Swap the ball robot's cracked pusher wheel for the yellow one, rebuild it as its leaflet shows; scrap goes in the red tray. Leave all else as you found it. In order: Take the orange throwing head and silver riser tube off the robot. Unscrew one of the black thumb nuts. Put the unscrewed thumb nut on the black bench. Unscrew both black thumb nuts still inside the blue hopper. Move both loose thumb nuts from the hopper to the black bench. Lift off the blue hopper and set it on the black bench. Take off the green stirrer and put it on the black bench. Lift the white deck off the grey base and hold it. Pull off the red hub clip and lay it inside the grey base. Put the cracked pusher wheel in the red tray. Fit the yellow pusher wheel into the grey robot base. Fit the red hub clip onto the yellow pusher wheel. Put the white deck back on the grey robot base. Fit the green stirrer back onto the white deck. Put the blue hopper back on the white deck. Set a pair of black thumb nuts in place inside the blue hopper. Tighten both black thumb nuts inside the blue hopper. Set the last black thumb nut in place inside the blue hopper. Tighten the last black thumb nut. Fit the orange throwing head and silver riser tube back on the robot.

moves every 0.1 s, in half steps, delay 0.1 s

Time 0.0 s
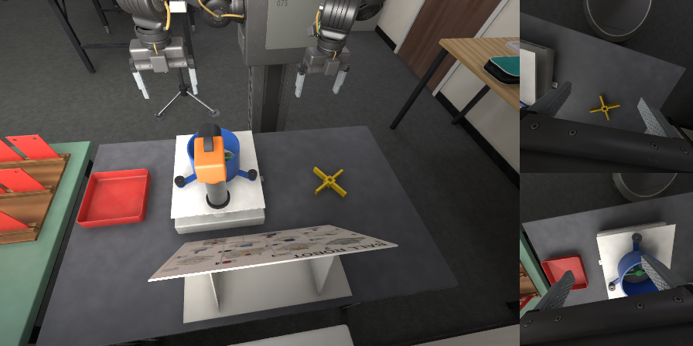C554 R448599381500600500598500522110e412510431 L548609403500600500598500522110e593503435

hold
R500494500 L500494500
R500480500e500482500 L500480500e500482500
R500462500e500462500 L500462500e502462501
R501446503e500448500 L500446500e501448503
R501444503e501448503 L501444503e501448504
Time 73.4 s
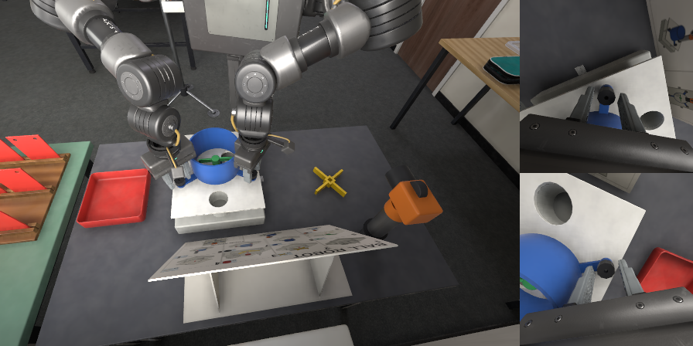C554 R453638339500600500420500440040e413546380 L502639347500600500445500416040e553538361

R499500502501624498500e498504499 L500500500500628500500
R500498500500624500500e500498500 L500500500500628500500e492490504
R500500500500624500500e500502500 L502500501500628500500
R500500500500626500500e500502500 L500498500500628500500e507504498
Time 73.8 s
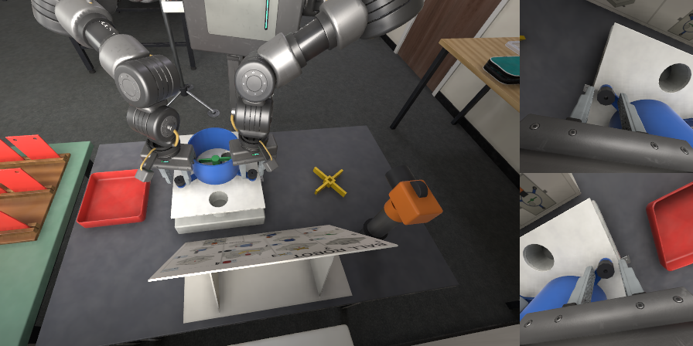C554 R452638339500600500401500516040e412548380 L502639347500600500401500485040e551533362

R502500501500624500500e500500500 L500498500498626499500
R500498500500624500500e502498501 L500500500500626500500e508508496
R500498500500624500500e500500500 L500500500500628500500
R500500500500624500500e502496501 L500500500500626500500e505506498
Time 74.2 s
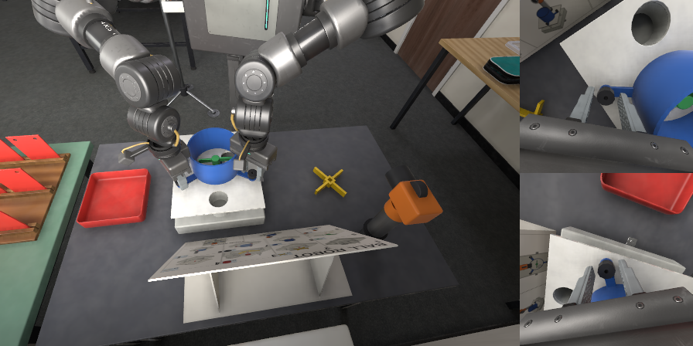C554 R452638339500600500444500583040e412548380 L502638346500600500422500563040e551533362

R502500501500624500500e500500500 L500500500500626500500
R500500500500624500500e500500500 L500500500500626500500e505508498
R500500500500622500500e500502500 L500500500500628500500
R499500502500624500500e500498500 L500500500500628500500e504504499
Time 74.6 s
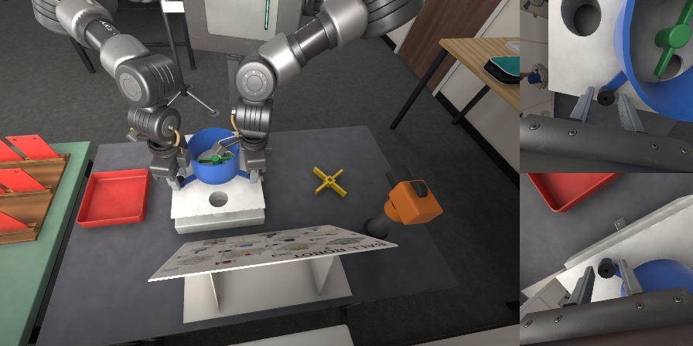C554 R453638339500600499512501599040e412548380 L502638346500600500483500599040e551533362

R502500501501624498500e500500500 L502500501500628500500
R500500500501624498500e498498499 L500500500500626500500e504504499
R500500500500624500500e498504499 L500500500500628500500e503502499
R499498502500624500500e503502499 L500500500500626500500
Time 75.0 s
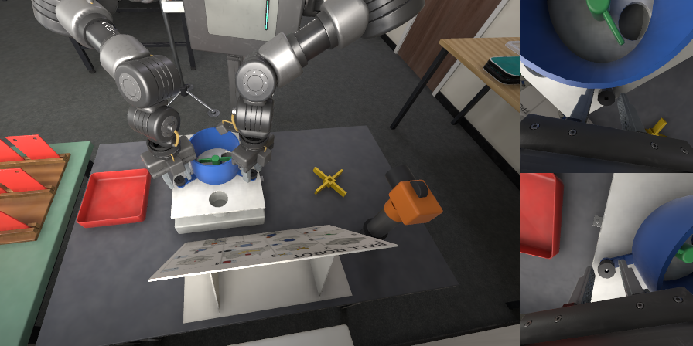C554 R453639339500600500580500560040e412548380 L502638346500600500562500578040e551533362

R500500500500616500500 L500500500500618500500
R500500500500580500500 L499498502498582499500
L499498502
L500500500500508500500
